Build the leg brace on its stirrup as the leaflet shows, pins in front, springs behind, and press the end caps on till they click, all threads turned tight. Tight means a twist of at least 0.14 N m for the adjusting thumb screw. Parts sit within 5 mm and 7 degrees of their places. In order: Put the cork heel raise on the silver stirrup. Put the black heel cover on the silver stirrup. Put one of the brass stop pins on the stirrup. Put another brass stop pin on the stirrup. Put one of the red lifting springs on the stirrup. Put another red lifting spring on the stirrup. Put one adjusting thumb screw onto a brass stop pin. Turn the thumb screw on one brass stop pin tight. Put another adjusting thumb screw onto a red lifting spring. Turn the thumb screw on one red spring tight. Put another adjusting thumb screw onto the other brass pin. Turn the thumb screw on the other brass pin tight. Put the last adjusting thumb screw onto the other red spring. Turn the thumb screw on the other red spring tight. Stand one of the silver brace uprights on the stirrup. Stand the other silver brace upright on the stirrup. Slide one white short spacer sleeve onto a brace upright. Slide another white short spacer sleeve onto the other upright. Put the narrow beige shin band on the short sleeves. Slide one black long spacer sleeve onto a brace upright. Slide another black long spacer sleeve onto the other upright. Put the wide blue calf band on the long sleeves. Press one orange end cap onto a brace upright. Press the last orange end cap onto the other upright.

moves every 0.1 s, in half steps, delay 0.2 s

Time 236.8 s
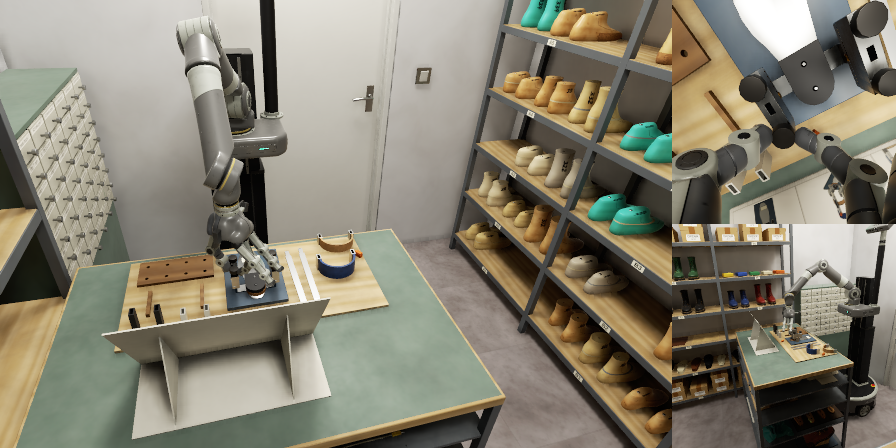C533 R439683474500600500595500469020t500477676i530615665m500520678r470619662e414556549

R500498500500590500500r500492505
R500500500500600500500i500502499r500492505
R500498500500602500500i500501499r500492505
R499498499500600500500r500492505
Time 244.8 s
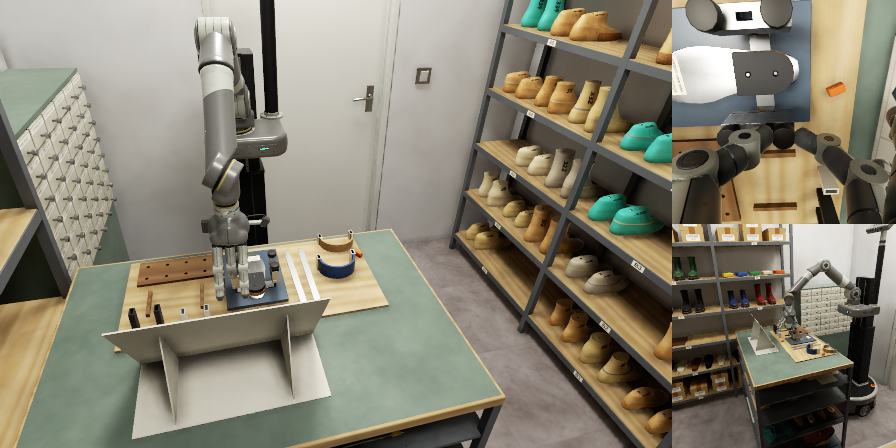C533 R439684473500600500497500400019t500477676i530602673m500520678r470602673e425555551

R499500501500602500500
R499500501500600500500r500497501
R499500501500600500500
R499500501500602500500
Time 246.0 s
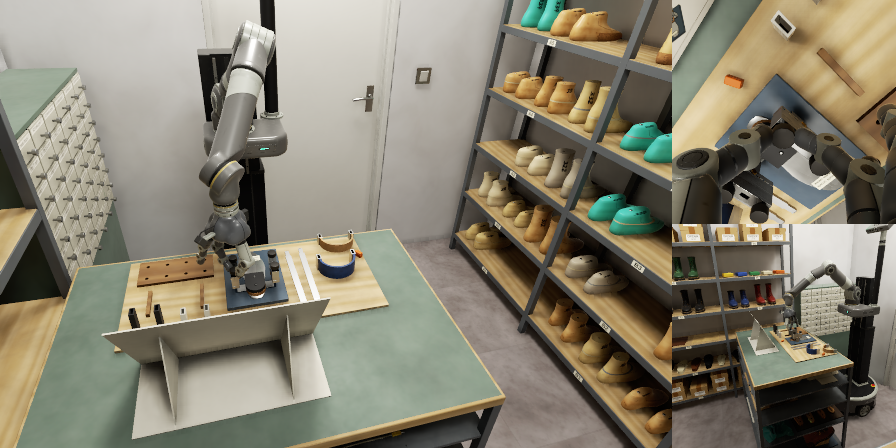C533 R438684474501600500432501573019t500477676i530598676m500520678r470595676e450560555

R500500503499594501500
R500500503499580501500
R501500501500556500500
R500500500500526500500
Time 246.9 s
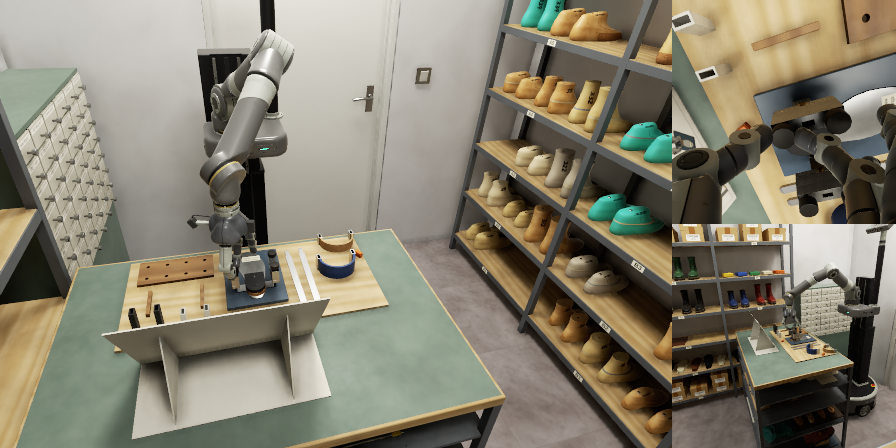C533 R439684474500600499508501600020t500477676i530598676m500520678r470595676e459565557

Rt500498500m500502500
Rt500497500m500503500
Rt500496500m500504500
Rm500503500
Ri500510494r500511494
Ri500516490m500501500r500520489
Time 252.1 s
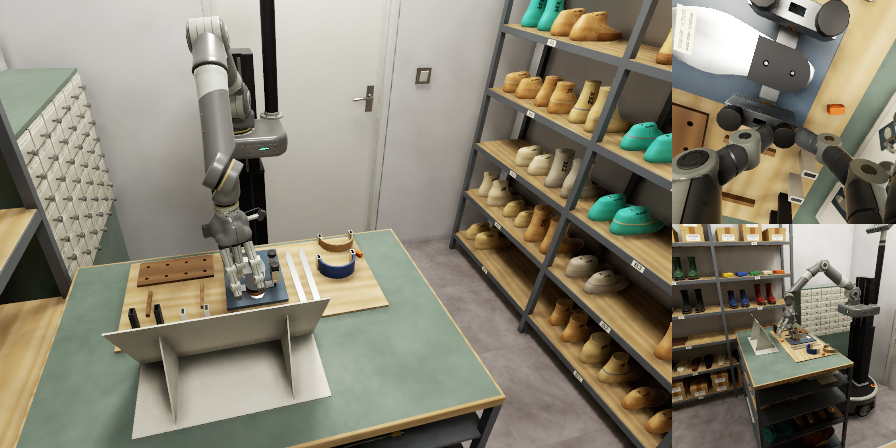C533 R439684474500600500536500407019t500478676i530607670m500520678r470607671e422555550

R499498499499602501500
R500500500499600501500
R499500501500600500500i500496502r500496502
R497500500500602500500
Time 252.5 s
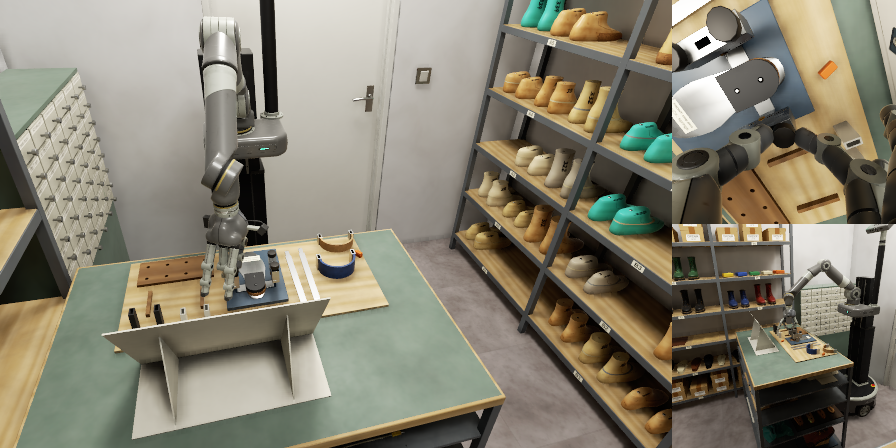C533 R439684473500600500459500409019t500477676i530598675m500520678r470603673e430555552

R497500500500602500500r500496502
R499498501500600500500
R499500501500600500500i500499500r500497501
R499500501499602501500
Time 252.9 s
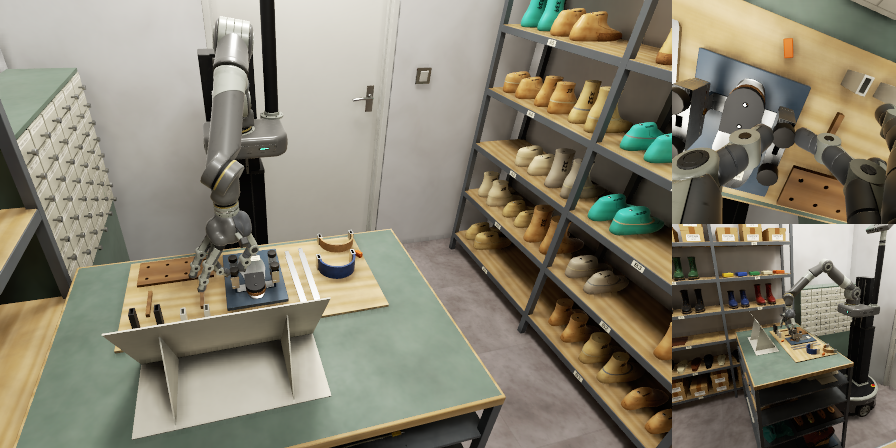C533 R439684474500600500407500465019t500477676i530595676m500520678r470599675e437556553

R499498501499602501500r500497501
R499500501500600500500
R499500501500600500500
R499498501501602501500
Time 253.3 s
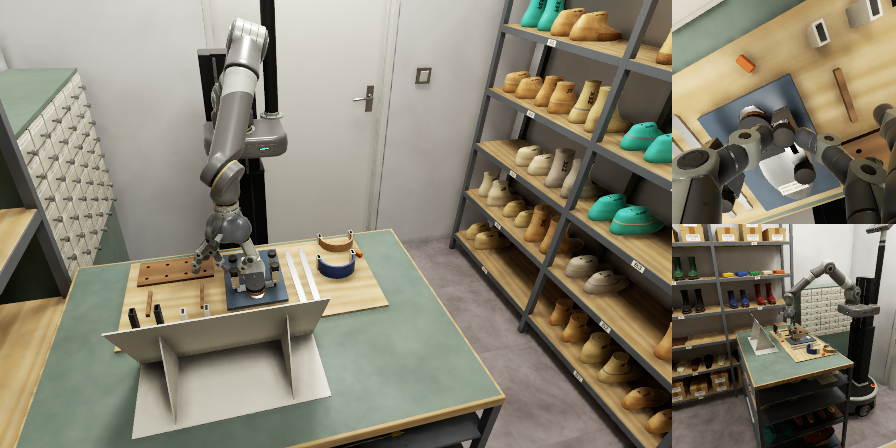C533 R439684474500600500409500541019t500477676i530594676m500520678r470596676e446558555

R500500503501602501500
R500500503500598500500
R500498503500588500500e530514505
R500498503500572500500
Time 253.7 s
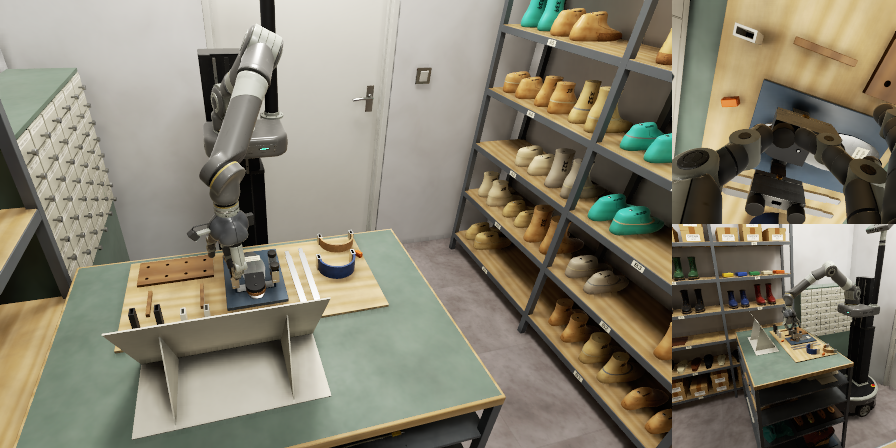C533 R439684474500600500465500594019t500477676i530594676m500520678r470596676e455563556

R499500501500540500500
hold
hold
Rt500506498m500492498r500499500
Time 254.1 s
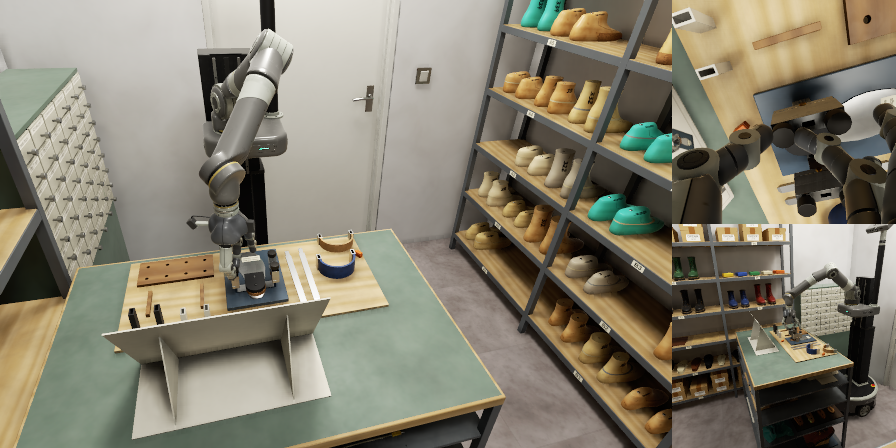C533 R439684474500600500508500600019t500477676i530594676m500520678r470596676e459564557

Rt500502499m500497499
Rt500499500m500501500r500501500
Rt500498500m500502500r500501500
Rt500497500m500503500
Rt500496500m500504500
Rt500496500
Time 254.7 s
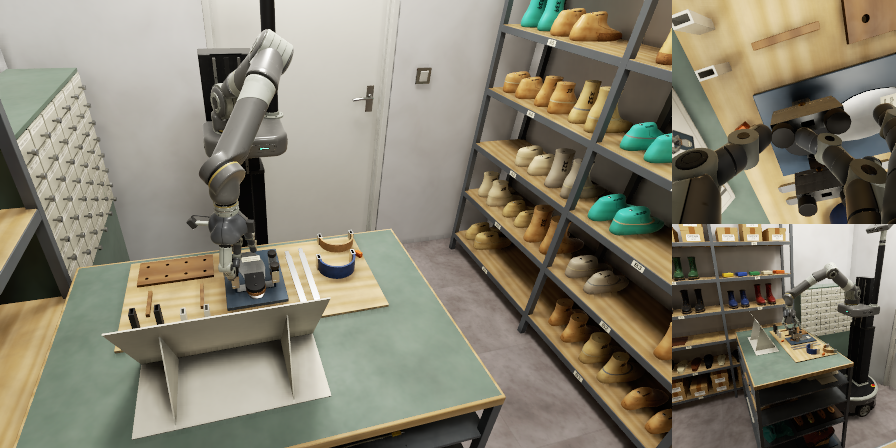C533 R438684474500600500507500600023t500475676i530594676m500522678r470596676e458564557

Ri500509496r500508496
Rt500499500i500517491r500517490
Rt500500499i500517491m500501500r500520488
R500500500500496500500i500516489r500516489
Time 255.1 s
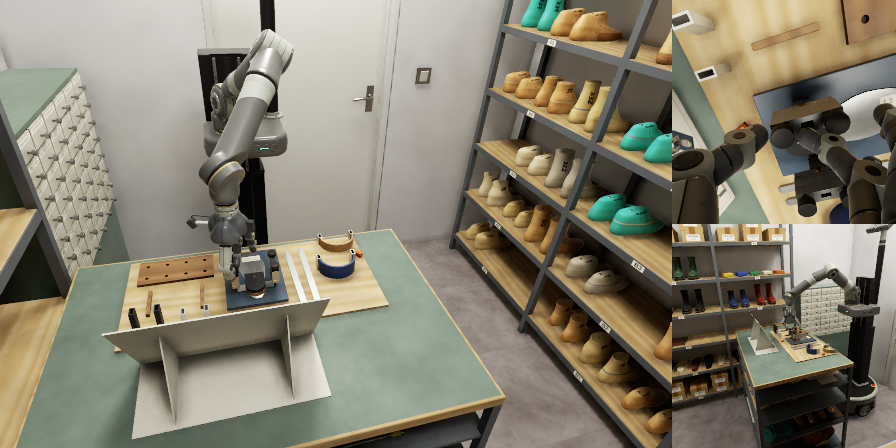C533 R438684474500600500507500600030t500471677i530598675m500525678r470599674e458564557

R500500500500470500500i500515489r500513490
R500498500500440500500i500512491r500509493
R500498500500418500500r500507495
R500500500500404500500i500503497
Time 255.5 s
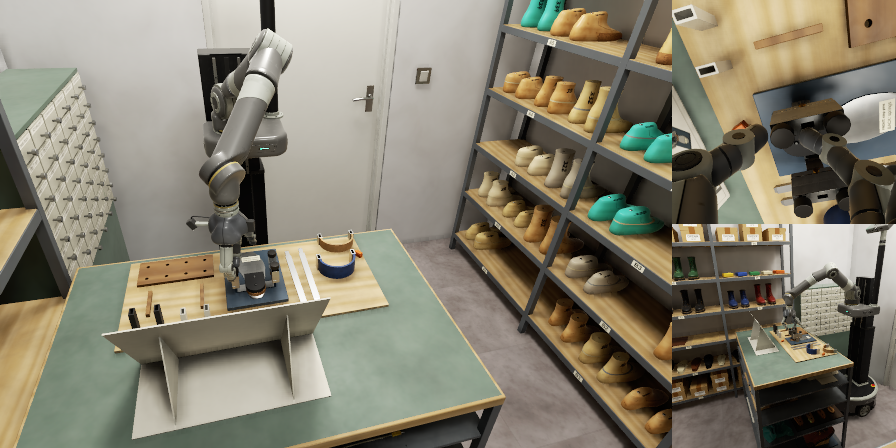C533 R439684474500600500491500600031t500472676i530619662m500526678r470619661e456563556

R499500499500400500500r500501499
R499500499500400500500
R499498499500398500500i500504496r500502498
R500500500500398500500
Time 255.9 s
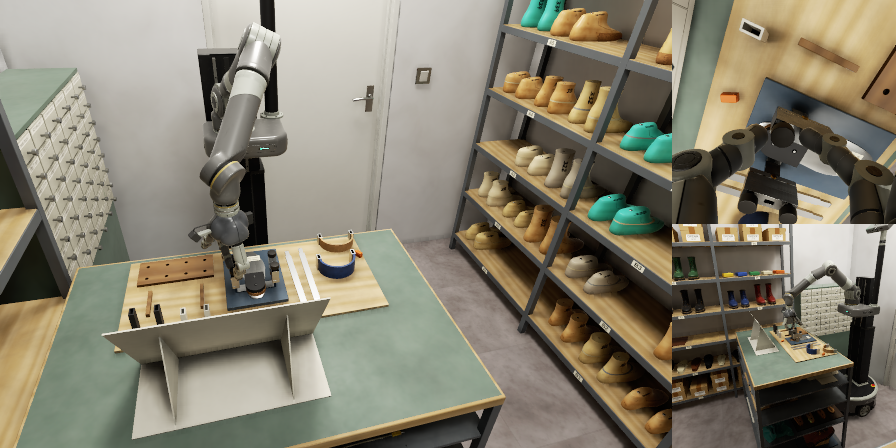C533 R438684474500600500426500568031t500472676i530622660m500526678r470623659e448559555

R500500500500400500500
R500500500501400499500
R500500500501400499500
R499498499500400500500
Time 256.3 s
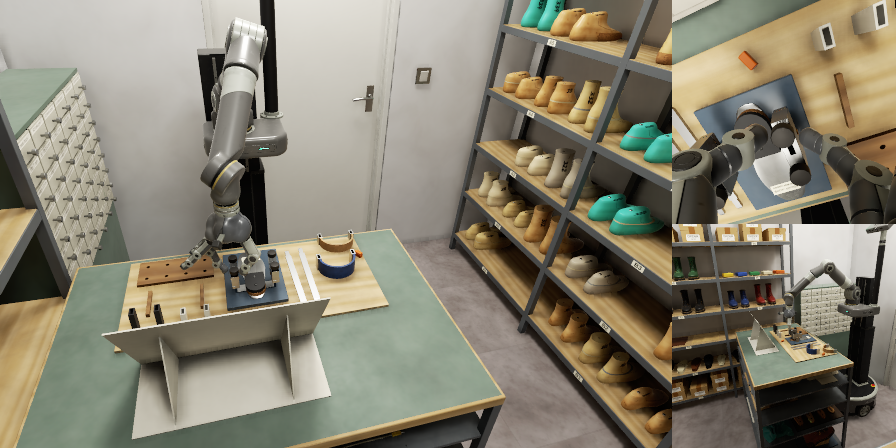C533 R438684474499600500400499495031t500472676i530622660m500526678r470623659e439556553

R500498500500400500500
R501500501500400500500
R500500500500398500500
R500500500501398499500
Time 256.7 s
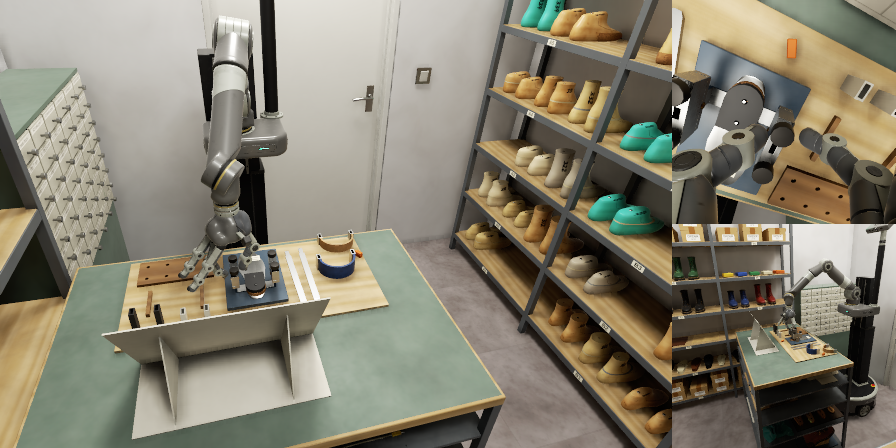C533 R438684473499600500433499426031t500472676i530622660m500526678r470623659e431555552

R500500500501400499500
R500500500500400500500
R501500499500400500500
R501500499500400500500
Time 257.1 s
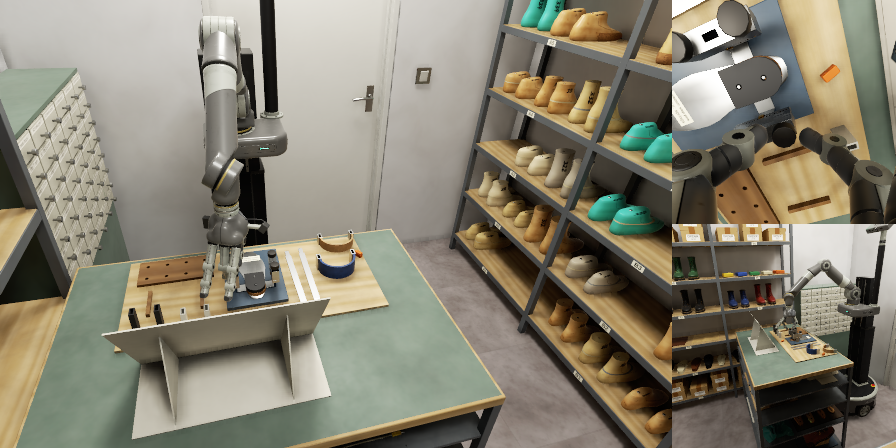C533 R439684473500600500505500400031t500472676i530622660m500526678r470623659e423554551

R500500500500400500500
R499500501500402500500
R500500503501412501500
R501500501501428501500
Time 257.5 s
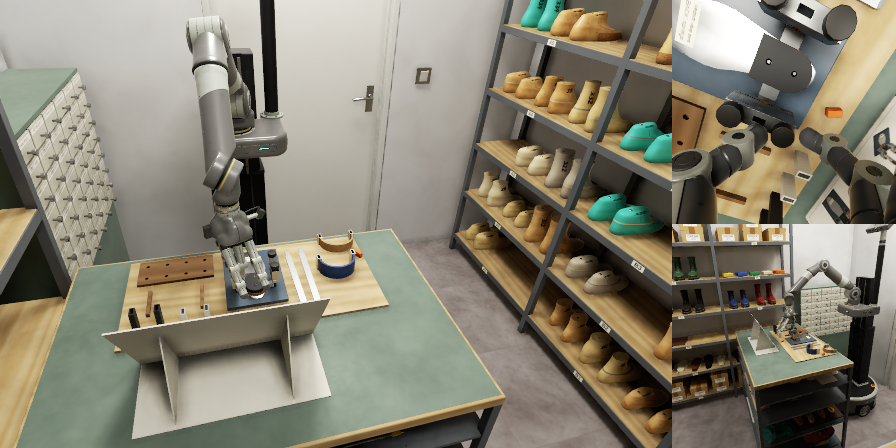C533 R439684473500600500574500433031t500472676i530622660m500526678r470623659e416555549

R500500500500460500500
R500500500500488500500
hold
Rt500504500i500503497m500496500r500502498
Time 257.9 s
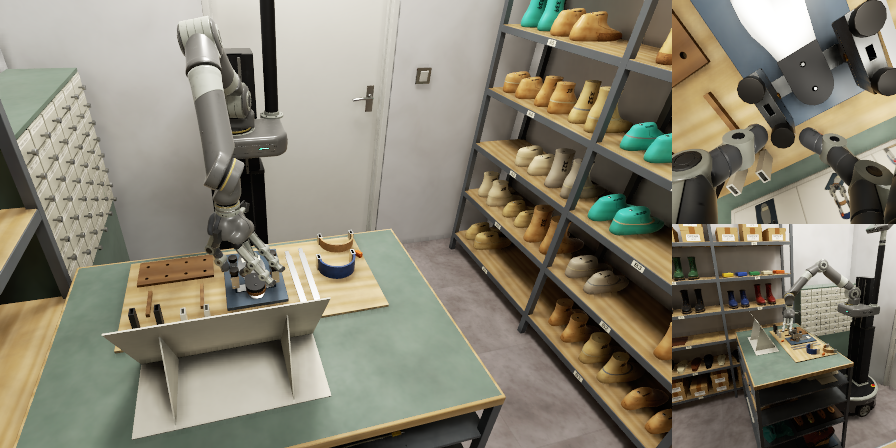C533 R439684474500600500596500471031t500472676i530622660m500526678r470623659e413556549

Rt500510500m500495500
Rt500506500m500495500
Rt500504500m500495500
Rt500501500m500499500
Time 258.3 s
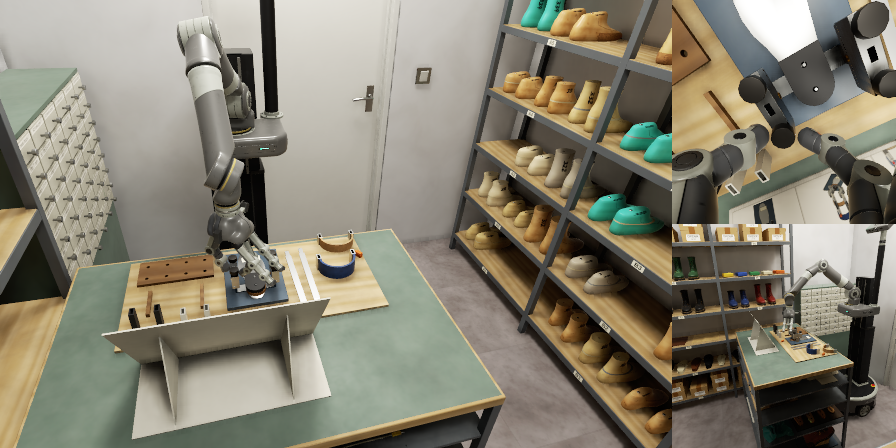C533 R439684474499600500596501470023t500476676i530621660m500522678r470622659e414556549

Rt500503499i500503497m500495498r500502498
Rt500507498i500499500m500491497r500499501
Rt500509497i500495504m500488496r500494505
R500500500500506500500i500493505r500492507
R500500500500532500500t500509497i500494504r500491507
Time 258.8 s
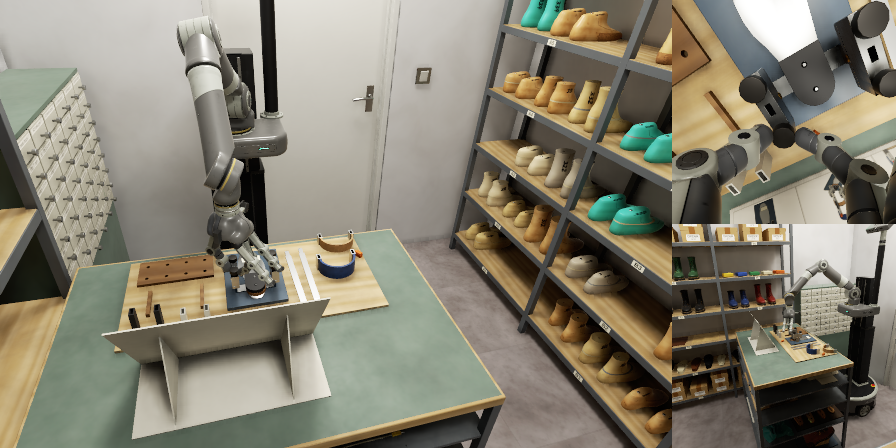C533 R439684474499600500595501470020t500477676i530616664m500520678r470620661e414556549

R500500500500562500500i500496502r500492506e511498503
R501500499500586500500
R499500499499600499500i500502498r500497502
R499498499499604499500
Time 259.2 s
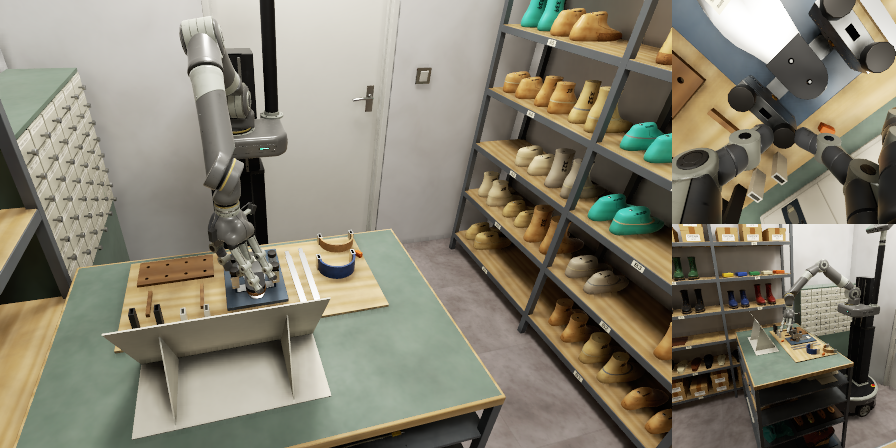C533 R439684474500600500574500433019t500478676i530604673m500520678r470610669e417555549

R499498499500604500500
R499500499500606500500
R499500499500606500500r500498501
R497498500500606500500
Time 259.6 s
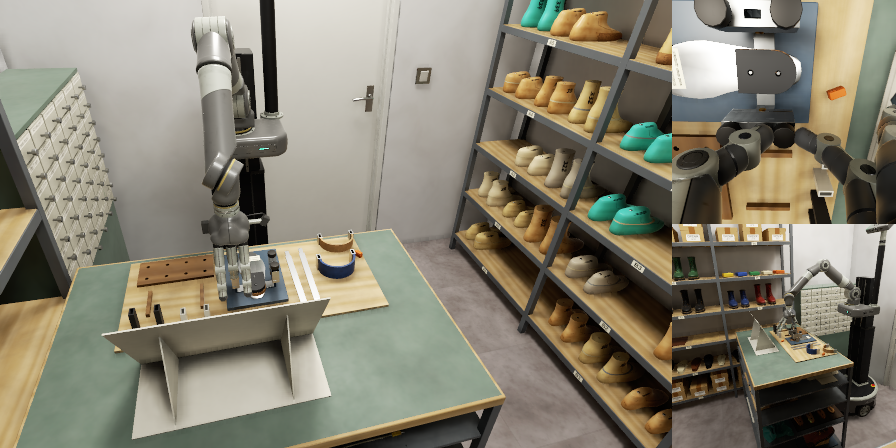C533 R439684473500600500502500400019t500478676i530602674m500520678r470609670e424555551

R497500500500606500500
R499500501499604501500i500506496r500497502
R499498501500604500500
R499500501500606500500
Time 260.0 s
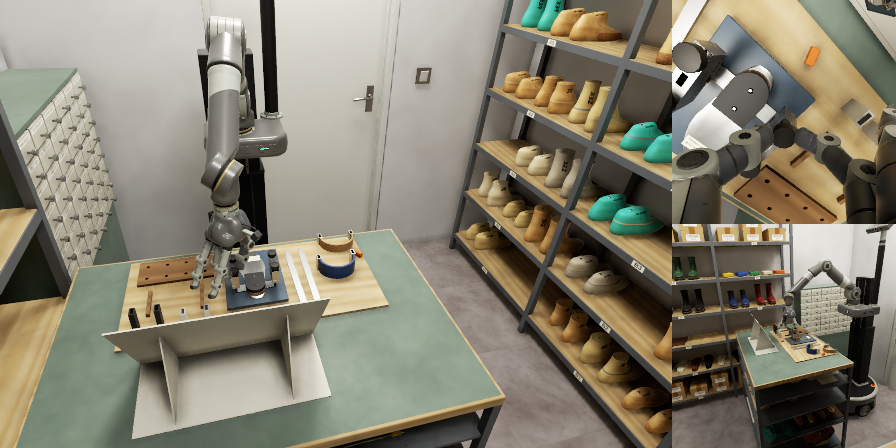C533 R439684473500600500429500430019t500477676i530602674m500520678r470606671e432555552

R499500501500606500500
R497498503500604500500
R499498501500602500500
R499500501501592501500
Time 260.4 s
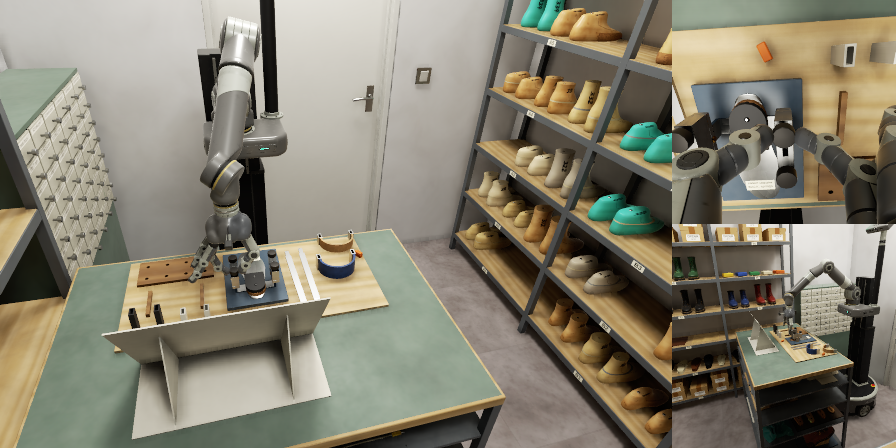C533 R439684473500600500400500504019t500477676i530603673m500520678r470604673e441556554

R500498503501574501500
R499498501500542500500
hold
hold
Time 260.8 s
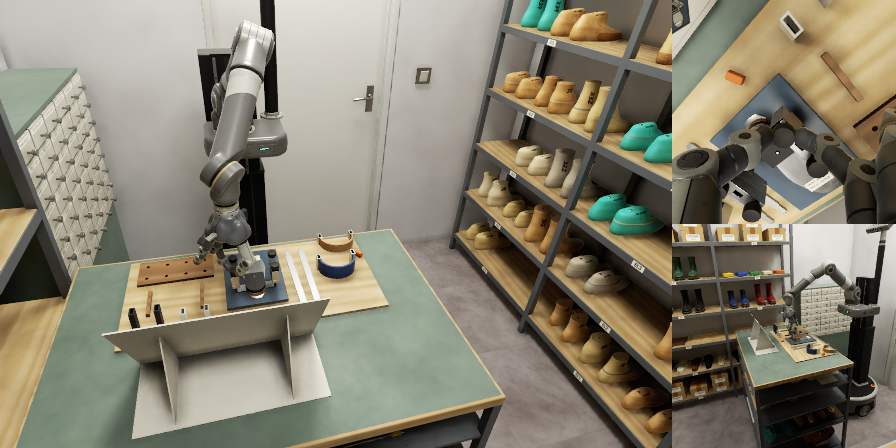C533 R438684473500600500417500556019t500477676i530603673m500520678r470604673e447559555

R500498503500514500500t500511496m500486494r500502499
R500498503500530500500t500516494i500506496m500477490r500502498
R500500503500540500500t500519492m500474488r500502498
R500498503500548500500i500505497m500474488r500502498
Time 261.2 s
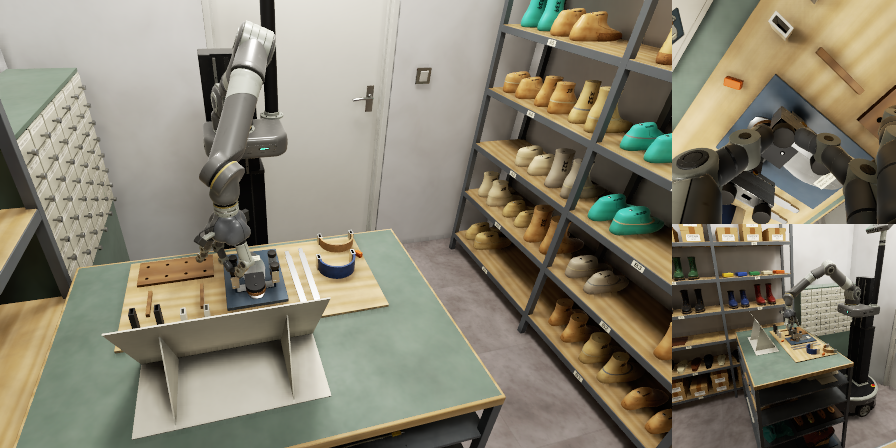C533 R438684474500600500425500566019t500478676i530603673m500520678r470606672e448559555

R500498503500550500500t500519492r500505497
R500498503500550500500
R500498503500550500500e515506505
R500498503500550500500
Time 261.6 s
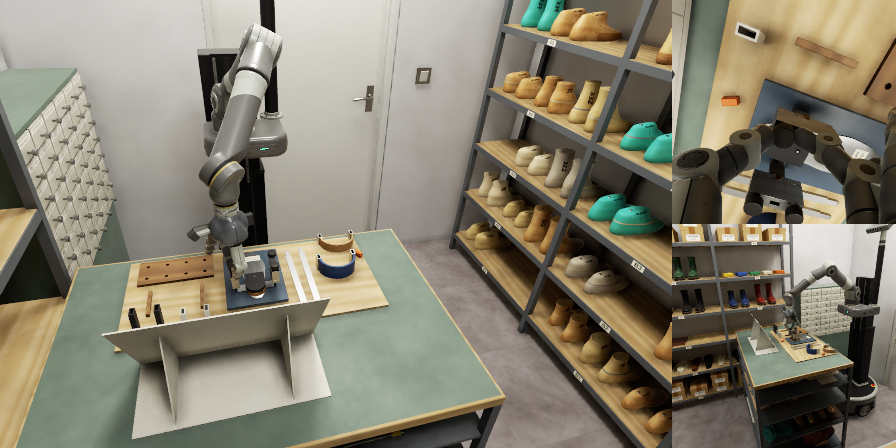C533 R438684474500600500454500589018t500478676i530607671m500519678r470605672e453561556

R500498503501550501500
R499498501501548501500
R499498501500544500500
R499498501500536500500
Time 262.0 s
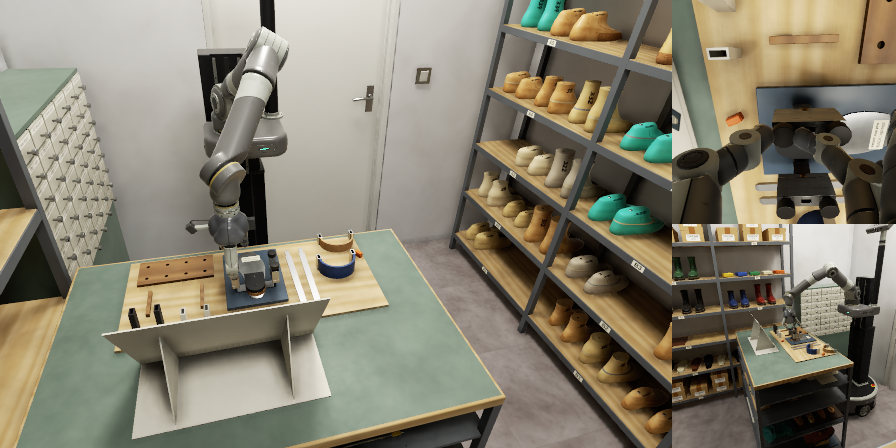C533 R439684474500600500490500599018t500478676i530608670m500519677r470608670e457564556

R499498501500522500500
hold
hold
hold
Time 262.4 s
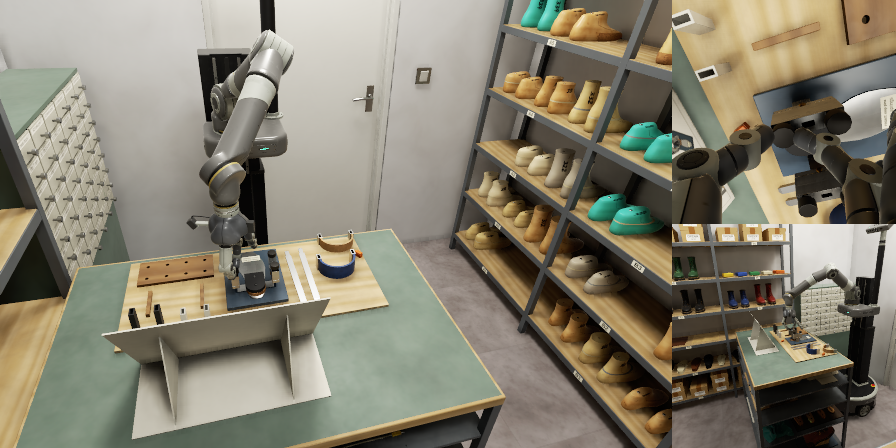C533 R438684474500600500507500600018t500478676i530608670m500519677r470608670e459565557

Rt500510497m500487495
Rt500499500m500499500
Rt500498500m500501500
Rt500497500m500502500
Rt500497500m500504500
Rt500496500i500505497m500506500r500505497
Rt500496500i500507495r500507495
hold
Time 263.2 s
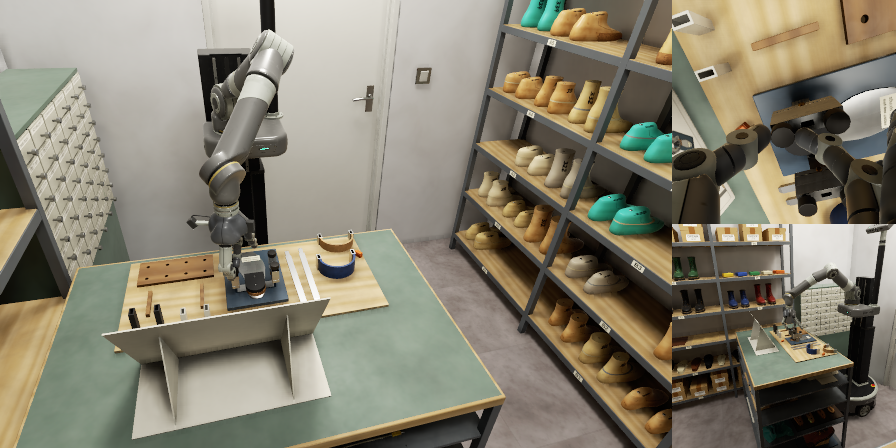C533 R439684474500600500507500600025t500474676i530608670m500522678r470608670e459565557

Ri500511491r500511491
Ri500509492r500509492
Ri500509492r500509492
Ri500509492r500509492
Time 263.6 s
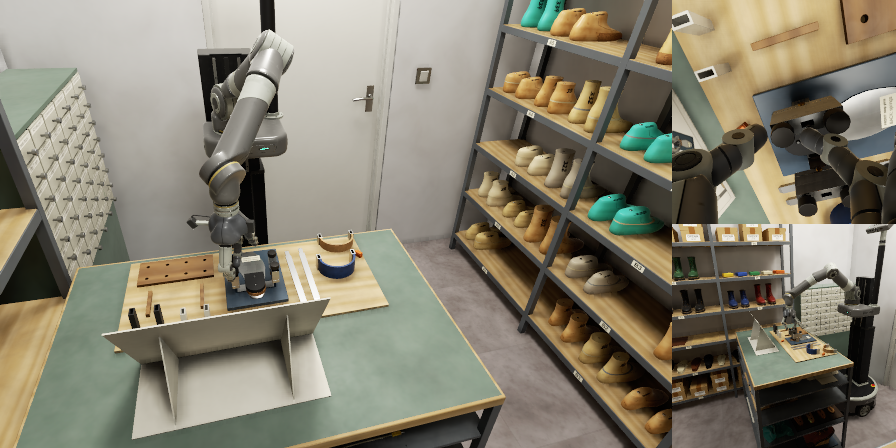C533 R439684474500600500508500600033t500471676i530617664m500527678r470617664e459565557

Ri500507494r500507494
Ri500506495r500506495
Ri500505496r500505496
R500492500
R500480500i500502498r500502498
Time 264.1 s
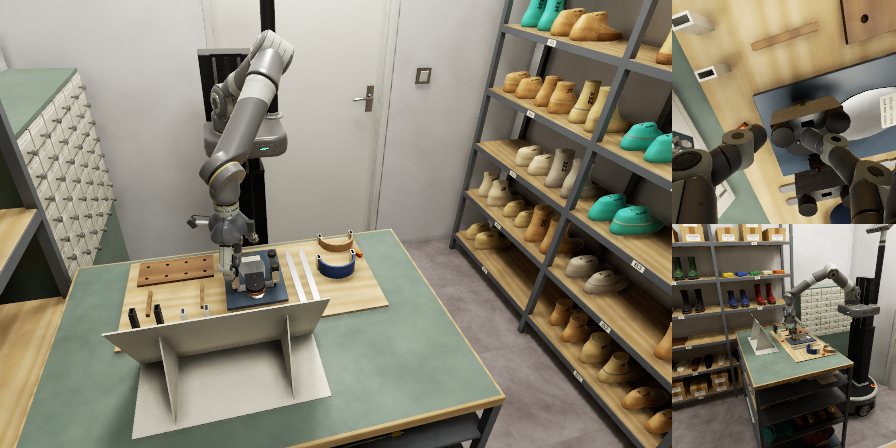C533 R439684474500600500508500600033t500471676i530622660m500527678r470622659e459565557

R503472497500494500500t500506500m500495500
R506468492500486500500
R511474482500470500500
R517482471500448500500t500505498i500501499m500493498r500501499
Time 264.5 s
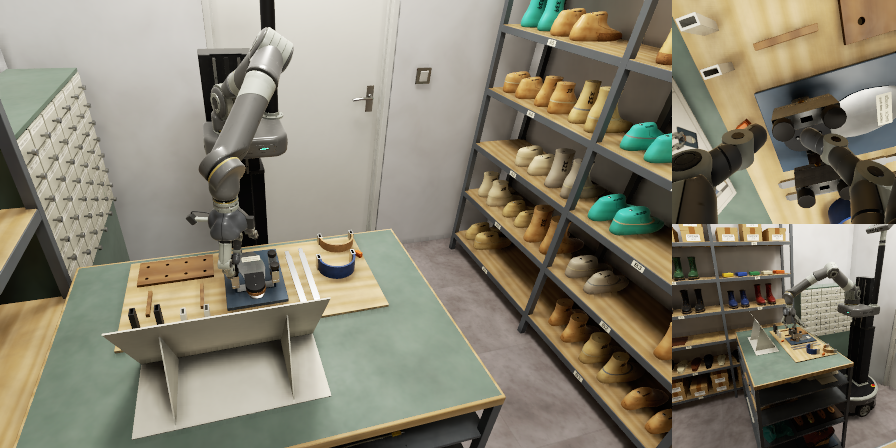C533 R439679473500600500504500600029t500472676i530622659m500525678r470623659e458562558

R520492463500430500500t500501500i500502498m500499500r500502498
R520502463500416500500i500503497r500503497
R517510468500406500500i500504496
R514516474500404500500r500504496
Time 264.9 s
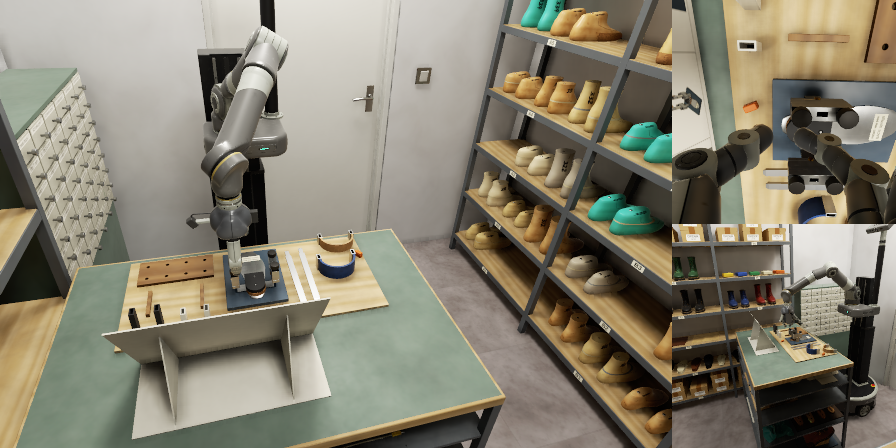C533 R443676467500600500461500592019t500477675i530621660m500520677r470622660e453564554

R514520476499404499500
R514522479499404499500r500504496
R511524482500404500500i500505496
R509530483500406500500
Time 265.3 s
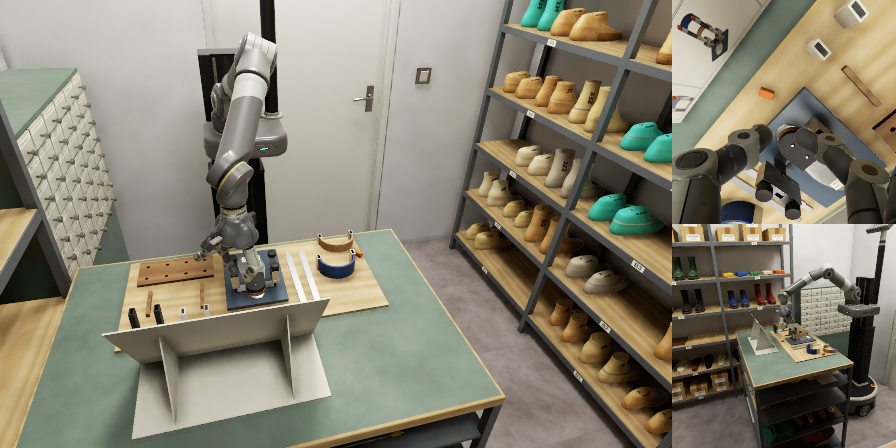C533 R446680461500600500409500541022t500476676i530622660m500521678r470622660e447566548

R508536485500406497500i500503497
R508542485500406497500
R506548486500416500500
R506556489500432500500
